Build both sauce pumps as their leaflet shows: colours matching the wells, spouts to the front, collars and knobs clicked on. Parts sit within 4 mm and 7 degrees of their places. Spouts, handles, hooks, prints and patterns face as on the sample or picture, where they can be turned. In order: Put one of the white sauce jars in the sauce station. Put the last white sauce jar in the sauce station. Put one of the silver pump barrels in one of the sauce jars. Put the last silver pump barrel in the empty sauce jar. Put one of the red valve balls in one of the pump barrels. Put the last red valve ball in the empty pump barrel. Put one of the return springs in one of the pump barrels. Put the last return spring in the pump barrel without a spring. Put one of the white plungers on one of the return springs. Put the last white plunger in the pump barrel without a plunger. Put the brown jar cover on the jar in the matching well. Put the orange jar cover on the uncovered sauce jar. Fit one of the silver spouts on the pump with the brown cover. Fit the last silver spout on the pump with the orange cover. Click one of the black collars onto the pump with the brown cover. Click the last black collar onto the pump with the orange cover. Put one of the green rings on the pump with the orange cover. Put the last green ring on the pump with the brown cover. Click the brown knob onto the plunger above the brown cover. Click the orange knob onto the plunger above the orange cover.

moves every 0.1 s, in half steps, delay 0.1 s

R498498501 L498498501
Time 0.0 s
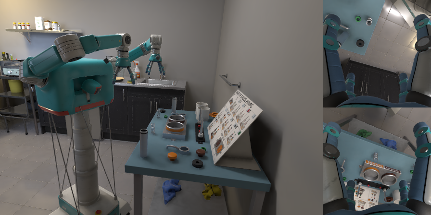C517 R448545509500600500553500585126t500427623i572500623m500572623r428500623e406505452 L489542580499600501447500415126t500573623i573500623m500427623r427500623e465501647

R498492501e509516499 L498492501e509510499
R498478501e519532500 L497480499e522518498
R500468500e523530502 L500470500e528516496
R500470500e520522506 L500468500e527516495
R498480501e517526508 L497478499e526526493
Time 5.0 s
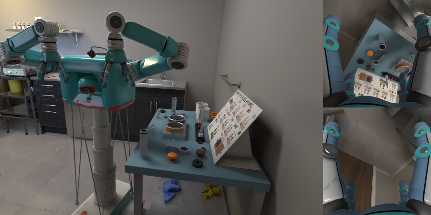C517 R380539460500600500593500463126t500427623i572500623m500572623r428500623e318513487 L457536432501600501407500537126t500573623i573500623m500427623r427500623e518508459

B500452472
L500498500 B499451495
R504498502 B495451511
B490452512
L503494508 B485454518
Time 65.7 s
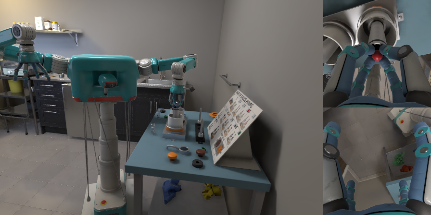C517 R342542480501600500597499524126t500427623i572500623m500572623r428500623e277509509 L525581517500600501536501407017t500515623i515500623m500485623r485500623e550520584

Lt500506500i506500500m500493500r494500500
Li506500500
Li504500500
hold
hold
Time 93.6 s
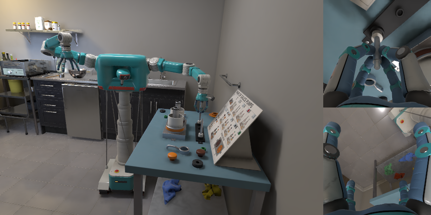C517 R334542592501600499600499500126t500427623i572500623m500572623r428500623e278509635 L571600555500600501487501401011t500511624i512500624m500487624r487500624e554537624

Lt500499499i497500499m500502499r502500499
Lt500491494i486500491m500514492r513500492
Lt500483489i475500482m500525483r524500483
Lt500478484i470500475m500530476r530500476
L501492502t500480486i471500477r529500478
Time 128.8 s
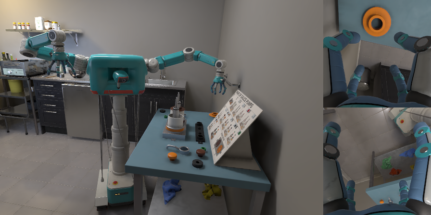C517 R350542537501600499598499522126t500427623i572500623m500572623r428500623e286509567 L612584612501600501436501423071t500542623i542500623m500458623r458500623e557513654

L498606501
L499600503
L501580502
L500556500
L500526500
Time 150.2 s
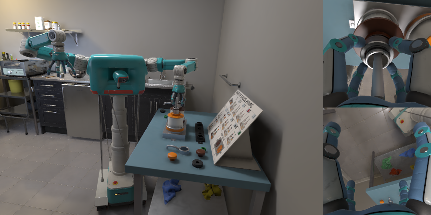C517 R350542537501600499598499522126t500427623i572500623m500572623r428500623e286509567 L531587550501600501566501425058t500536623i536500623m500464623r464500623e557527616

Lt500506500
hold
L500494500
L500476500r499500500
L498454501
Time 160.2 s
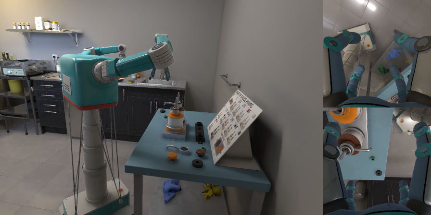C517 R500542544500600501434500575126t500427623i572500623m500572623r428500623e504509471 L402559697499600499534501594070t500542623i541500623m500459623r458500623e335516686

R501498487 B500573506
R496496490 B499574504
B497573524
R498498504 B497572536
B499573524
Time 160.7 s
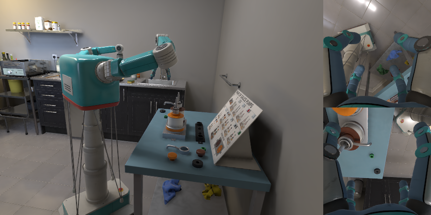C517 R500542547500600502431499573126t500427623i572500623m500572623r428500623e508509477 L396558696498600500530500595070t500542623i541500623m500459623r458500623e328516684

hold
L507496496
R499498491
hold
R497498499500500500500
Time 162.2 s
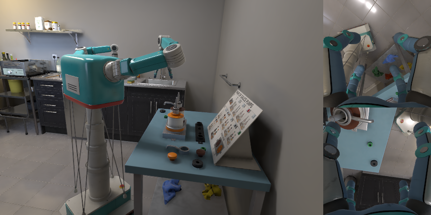C517 R507543566500600500427500568126t500427623i572500623m500572623r428500623e518509494 L393559708499600499524501597070t500542623i541500623m500459623r458500623e324516688

R502498485 L503490486 B517494509
L495492492 B506494504
B500494487
B499494466
R505500497 L508498497 B498494446
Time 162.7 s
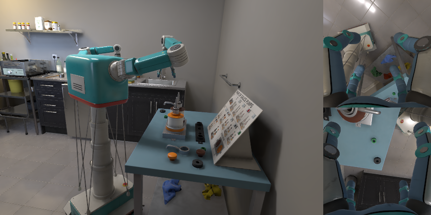C517 R508542561500600501430499572126t500427623i572500623m500572623r428500623e519509494 L402558708499600500529500596070t500542623i541500623m500459623r458500623e331516693

R505500497 L509498499 B498493435
B498492433
B498489441
B499487450
B500486464
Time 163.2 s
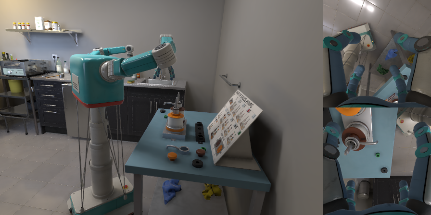C517 R504542539501600501446499584126t500427623i572500623m500572623r428500623e499509469 L429558704499600500547500588070t500542623i541500623m500459623r458500623e359516705

B500485484
R498498504 L494498502
hold
hold
hold
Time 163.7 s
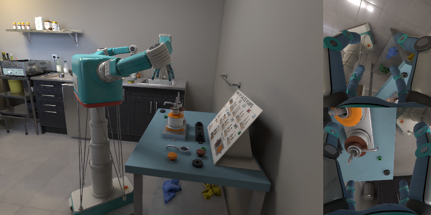C517 R504543537501600501448499585126t500427623i572500623m500572623r428500623e497509467 L433558704499600500550500587070t500542623i541500623m500459623r458500623e363516706

hold
hold
hold
hold
hold
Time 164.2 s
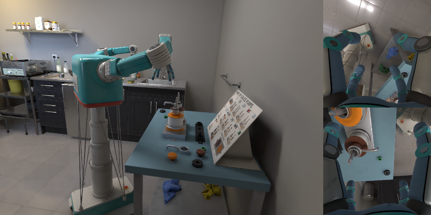C517 R504543537500600501448499585126t500427623i572500623m500572623r428500623e497509467 L433558704499600500550500587070t500542623i541500623m500459623r458500623e363516706

B500500500
R500498500
R505500504502504496500
R510504508506506494500
R517506513509510492500
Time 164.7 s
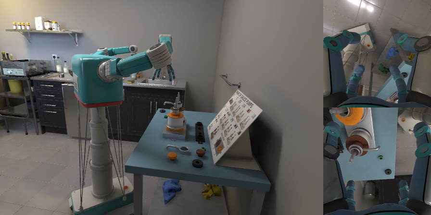C517 R505543538503600503450499587126t500427623i572500623m500572623r428500623e497509467 L433558704499600500550500587070t500542623i541500623m500459623r458500623e363516706

R525506517513514487500
R532508525515516483500
R539508528519518481500
R544508532522520479500e496500493
R550504534526520474500e495500492
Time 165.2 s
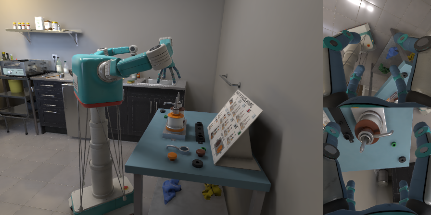C517 R515546545519597517464491593126t500427623i572500623m500572623r428500623e497510466 L433558704499600500550500587070t500542623i541500623m500459623r458500623e363516706

R554500537529518472500e495502492
R557496537534518471500e495504492
R556490540538516471500e495506492
R553484542540510470500e495506492
R548478545542504469500e494504490
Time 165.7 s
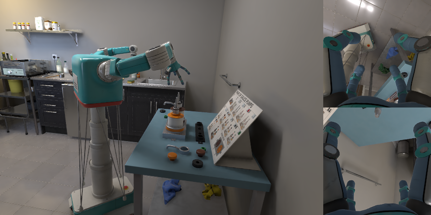C517 R533544558550575544472466590126t500427623i572500623m500572623r428500623e495511464 L433558704499600500550500587070t500542623i541500623m500459623r458500623e363516706

R539472546543500470500e495504492
R524470546543492470500e494506490
R510468546542484473500e493506488
R491468546542476476500e493506488
R472470546538468478500e494506490
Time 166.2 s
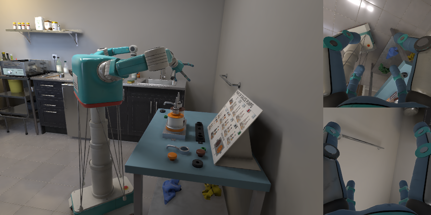C517 R537536571557541571453445569126t500427623i572500623m500572623r428500623e494513461 L433558704499600500550500587070t500542623i541500623m500459623r458500623e363516706

R453474542534462483500e493506488
R436472538532454487500e492502491
R422470533528448492500e492498491
R409464525522444498500e491496494
R406466512512444504500e490492492
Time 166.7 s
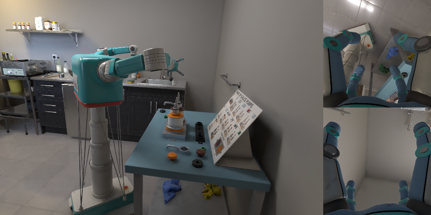C517 R518528581521514597427437525126t500427623i572500623m500572623r428500623e492513459 L433558704499600500550500587070t500542623i541500623m500459623r458500623e363516706

R407476500502444506500e490490492
R410490489489446509500e492490495
R418508476478450509500e492490495
R431526463465458508500e491488496
R446542452454466506500e490486495
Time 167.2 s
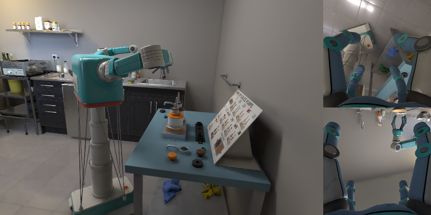C517 R494529577474527593427432500126t500427623i572500623m500572623r428500623e489509457 L433558704499600500550500587070t500542623i541500623m500459623r458500623e363516706

R463552441446474504500e492490495
R480554432442484501500
R496554427440494498500
R511550424437504495500
R522544422438512492500
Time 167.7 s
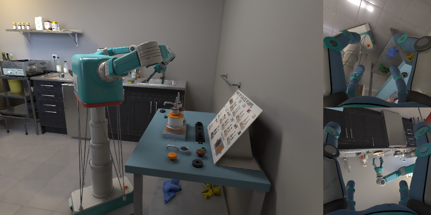C517 R491545557465571562426439529126t500427623i572500623m500572623r428500623e486507455 L433558704499600500550500587070t500542623i541500623m500459623r458500623e363516706

R531536421441516490500
R535528421446520489500
R536520425452524488500
R536512430455526486500
R536504437460526485500
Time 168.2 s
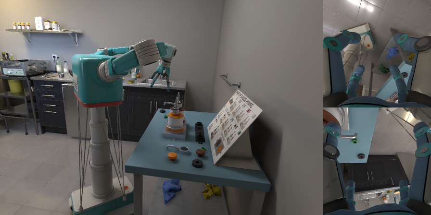C517 R502553534486596522433474570126t500427623i572500623m500572623r428500623e484506454 L433558704499600500550500587070t500542623i541500623m500459623r458500623e363516706

R531498445467526485500
R527496452473524487500
R521494458478520488500
R516494469483514492500
R509494477487510494500
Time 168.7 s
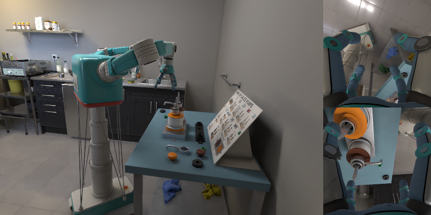C517 R509553523498600504446496584126t500427623i572500623m500572623r428500623e483505454 L433558704499600500550500587070t500542623i541500623m500459623r458500623e363516706

R506496487492506495500
hold
R499498498
hold
hold
R508500476500490500500t500507500i494500500m500494500r506500500
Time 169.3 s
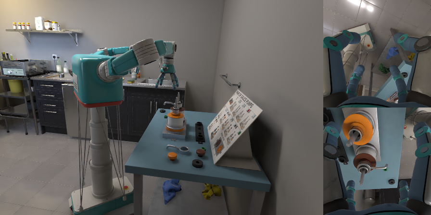C517 R510552521500600500447500585126t500428623i572500623m500572623r428500623e483505454 L433558704499600500550500587070t500542623i541500623m500459623r458500623e363516706

R518504450500480500500t500512500i488500500m500488500r512500500
R523508431500472500500t500511500i489500500m500489500r511500500
R526512425502466499500t500509499i490500499m500490499r510500499
R528516425500462500500t500506500i489500500m500490500r510500500
R528520428499462498500t500505500i489500500m500489500r511500500
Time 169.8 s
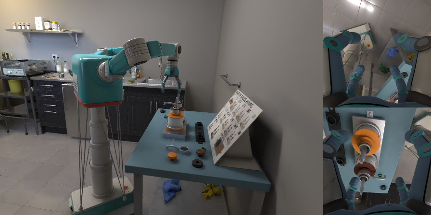C517 R516556504500600500427500568101t500442623i557500623m500557623r443500623e472505446 L433558704499600500550500587070t500542623i541500623m500459623r458500623e363516706

R525524432499462498500t500505500i488500500m500488500r512500500e467506481
R522526434500462500500t500506500i489500500m500489500r511500500e473508484
R522530438500462500500t500507500i496500500m500496500r504500500
R524534440499462498500t500508500i495500500m500495500r505500500
R521538444500464500500t500509500
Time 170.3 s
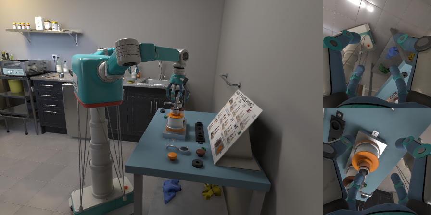C517 R523564486500600500408500538080t500451623i545500623m500545623r455500623e466506442 L433558704499600500550500587070t500542623i541500623m500459623r458500623e363516706

R520540445500464500500t500499500i496500500m500496500r504500500
R517544449499462498500t500501500i492500499m500492499r508500499
R517548452499462498500t500501500i498500500m500498500r502500500
R515552457500462500500t500506499i496500499m500496499r504500499
R514556463500462500500t500503500i503500500m500503500r497500500
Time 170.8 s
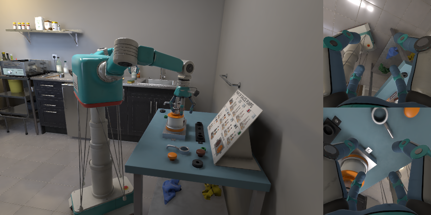C517 R529578473500600500400500504069t500456623i539500623m500539623r461500623e465507442 L433558704499600500550500587070t500542623i541500623m500459623r458500623e363516706

R514560465502462499500t500502500
R510564467502464499500
R509568473499464498500
R508572479499462498500
R505578482500462500500
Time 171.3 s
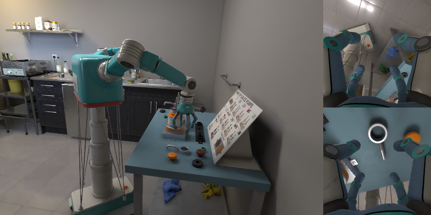C517 R532599464500600500406500466070t500458623i541500623m500541623r459500623e471509444 L433558704499600500550500587070t500542623i541500623m500459623r458500623e363516706

R503578486500464500500
R502568492499470498500
R501550494499478498500
R499526498
hold
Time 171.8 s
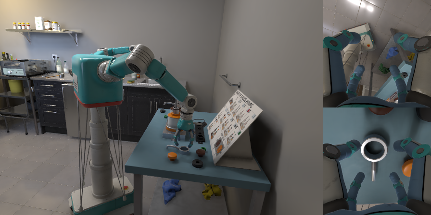C517 R533613463500600500415500448070t500458623i541500623m500541623r459500623e478513447 L433558704499600500549500587070t500542623i541500623m500459623r458500623e363516706

hold
hold
hold
hold
R505518504502500499500
R507538507
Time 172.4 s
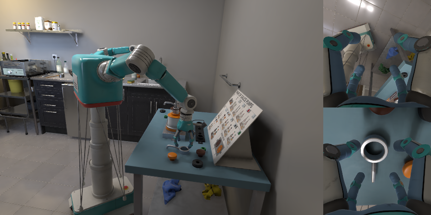C517 R533616464501600500415501448070t500458623i541500623m500541623r459500623e479514447 L433558704499600500550500587070t500542623i541500623m500459623r458500623e363516706

R505542504
R501534502
R497518499
hold
hold
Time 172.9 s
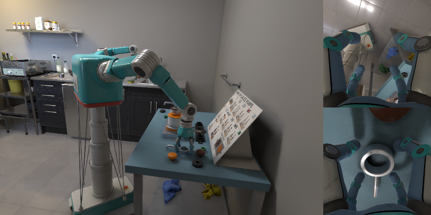C517 R534622464501600500415501448070t500458623i541500623m500541623r459500623e483517449 L433558704499600500550500587070t500542623i541500623m500459623r458500623e363516706

hold
Rt500505500i495500500m500495500r505500500
hold
Rt500505500i495500500m500495500r505500500
Rt500505500i495500500m500495500r505500500
Rt500505500i495500500m500495500r505500500
Rt500505500i495500500m500495500r505500500
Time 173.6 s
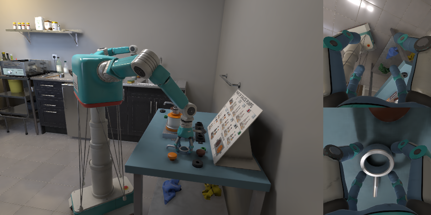C517 R534622464501600500415501448058t500465623i535500623m500536623r465500623e483517449 L433558704499600500550500587070t500542623i541500623m500459623r458500623e363516706

Rt500505500i495500500m500495500r505500500
Rt500505500i495500500m500495500r505500500
Rt500501500i498500500m500498500r502500500
Rt500507497i491500497m500491497r509500497
Rt500513495i482500493m500481493r518500493
Rt500518492i475500489m500475489r525500489
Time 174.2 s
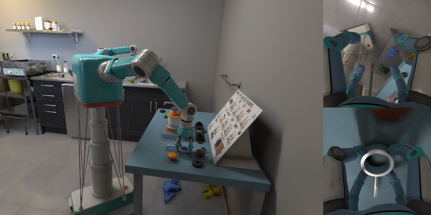C517 R534622464501600500415501448048t500470623i530500623m500531623r470500623e483517449 L433558704499600500550500587070t500542623i541500623m500459623r458500623e363516706

R498484501t500517493i476500490r524500490
R499458506500498500500m500476490
R498430515
R493408530501496502500
R490400544501494502500
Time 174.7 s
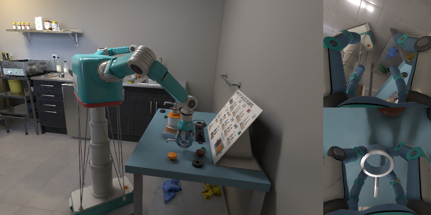C517 R533609468501600501416501446046t500471622i530500622m500530622r470500622e477512447 L433558704499600500550500587070t500542623i541500623m500459623r458500623e363516706

R490400551500494500500
R490404556500494500500
R489406561
R489410564500496500500
R488410567500494500500
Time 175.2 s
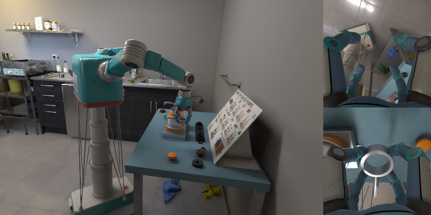C517 R530583483501600500418501442046t500471622i530500622m500530622r470500622e472508445 L433558704499600500550500587070t500542623i541500623m500459623r458500623e363516706

R486412568501494502500
R486416571501494502500
R488416574500494500500
R487420577500494500500
R487430577
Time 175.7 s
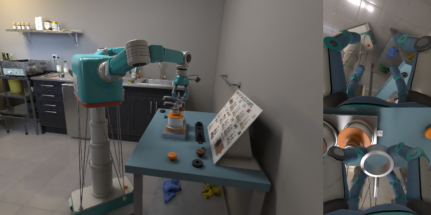C517 R527560503501600500422501438046t500471622i530500622m500530622r470500622e478507449 L433558704499600500550500587070t500542623i541500623m500459623r458500623e363516706

R487448572501496502500e540492534
R489474557501496502500e530490528
R492502536
R495516515
hold
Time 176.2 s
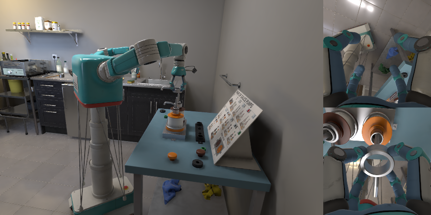C517 R524556516500600501423501436046t500471622i530500622m500530622r470500622e485506455 L433558704499600500550500587070t500542623i541500623m500459623r458500623e363516706

hold
hold
R498520501500502500500
R497546499499504498500
R499562498499504498500
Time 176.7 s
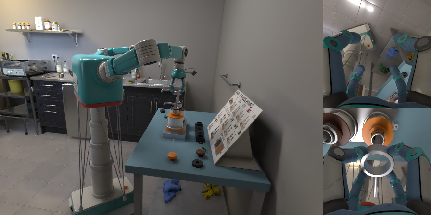C517 R524561516501600500422501437046t500471622i530500622m500530622r470500622e485506455 L433558704499600500549500587070t500542623i541500623m500459623r458500623e363516706

R499568498
R498566501
R500556500
R499540498
R499526498
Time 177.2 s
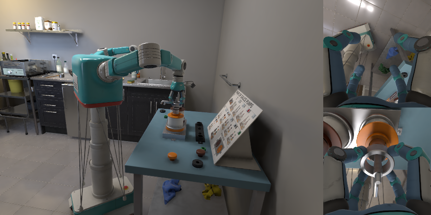C517 R525579516501600500422501438046t500471622i530500622m500530622r470500622e487509455 L433558704499600500550500587070t500542623i541500623m500459623r458500623e363516706

R499526498
R497530499
R497528499
R500522500
R500512500
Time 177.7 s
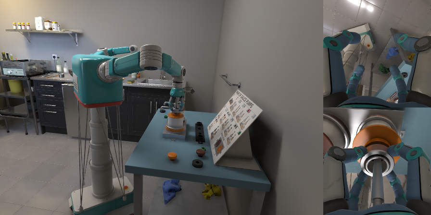C517 R525586516501600500422501438046t500471622i530500622m500530622r470500622e489511456 L433558704499600500550500587070t500542623i541500623m500459623r458500623e363516706

hold
hold
Rt500512496i482500494m500481494r518500494
R499496498t500504499i494500499m500493499r506500499
Rt500499500i501500500m500501500r499500500
Rt500498500i502500500m500502500r498500500
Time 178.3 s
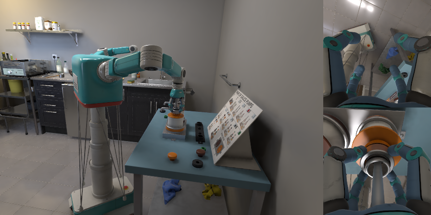C517 R525586516501600500422501438049t500469623i531500623m500531623r469500623e489511456 L433558704499600500550500587070t500542623i541500623m500459623r458500623e363516706

Rt500497500i503500500m500503500r497500500
Rt500496500i504500500m500504500r496500500
Rt500491500i509500500m500509500r491500500
hold
Rt500494500
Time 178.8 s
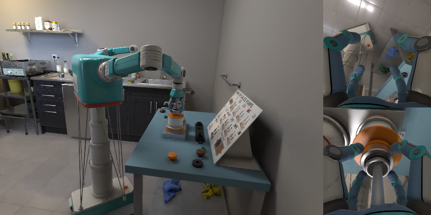C517 R525586516501600500422501438065t500461623i539500623m500539623r461500623e489511456 L433558704499600500550500587070t500542623i541500623m500459623r458500623e363516706

hold
R499494498t500501500i499500500m500499500r501500500
R499472498t500505500i494500500m500493500r506500500
R498446501t500502500i499500500m500498500r502500500
R496420505t500503500i495500500m500495500r505500500
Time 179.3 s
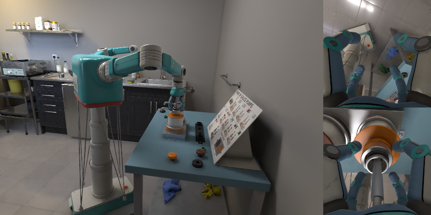C517 R525580516501600500422501438063t500462623i538500623m500538623r462500623e487510455 L433558704499600500550500587070t500542623i541500623m500459623r458500623e363516706

R496402509t500499500i502500500m500502500r498500500
R496396519
R494400532e511476521
R491412553r499500500
R487428572
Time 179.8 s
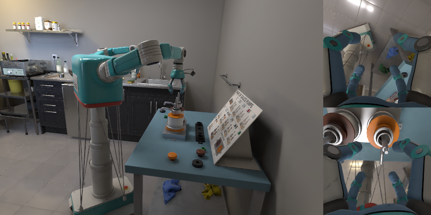C517 R523554524501600500422501438065t500461623i539500623m500539623r461500623e489505459 L433558704499600500550500587070t500542623i541500623m500459623r458500623e363516706

R484458586
R481482597
R481506600
R482522602
R483536596
